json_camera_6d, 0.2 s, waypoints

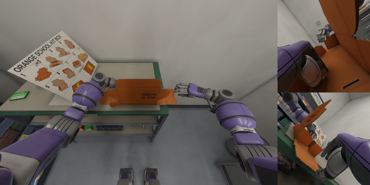R 247 1 582, -62 7 78, -71 -48 -52, 35, tips 15 21 125, 21 72 126, 4 71 125, -12 73 122. L -37 6 609, 51 52 69, -86 33 39, 0, tips 22 -44 81, 17 -47 124, 6 -44 75, -10 -40 66. Base. Head 0 52. Camera 1384, 0 -62 -79
{"right": {"position": [0.247, 0.001, 0.582], "rotation": [-0.344, 0.873, -0.346, -0.706, -0.483, -0.517], "gripper": 0.035, "thumb": [0.015, 0.021, 0.125], "index": [0.021, 0.072, 0.126], "middle": [0.004, 0.071, 0.125], "ring": [-0.012, 0.073, 0.122]}, "left": {"position": [-0.037, 0.006, 0.609], "rotation": [0.022, 0.790, -0.612, -0.862, 0.325, 0.389], "gripper": 0.000, "thumb": [0.022, -0.044, 0.081], "index": [0.017, -0.047, 0.124], "middle": [0.006, -0.044, 0.075], "ring": [-0.010, -0.040, 0.066]}, "base": [0.000, 0.000, 0.000], "head": [0.001, 0.907]}

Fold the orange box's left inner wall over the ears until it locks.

{"right": {"position": [0.247, 0.004, 0.587], "rotation": [-0.344, 0.872, -0.347, -0.707, -0.484, -0.516], "gripper": 0.031, "thumb": [0.015, 0.024, 0.125], "index": [0.021, 0.069, 0.126], "middle": [0.004, 0.069, 0.125], "ring": [-0.012, 0.070, 0.122]}, "left": {"position": [-0.036, 0.012, 0.615], "rotation": [0.022, 0.787, -0.616, -0.867, 0.321, 0.380], "gripper": 0.000, "thumb": [0.022, -0.044, 0.081], "index": [0.016, -0.049, 0.125], "middle": [0.006, -0.044, 0.075], "ring": [-0.010, -0.040, 0.066]}, "base": [0.000, 0.000, 0.000], "head": [0.003, 0.905]}
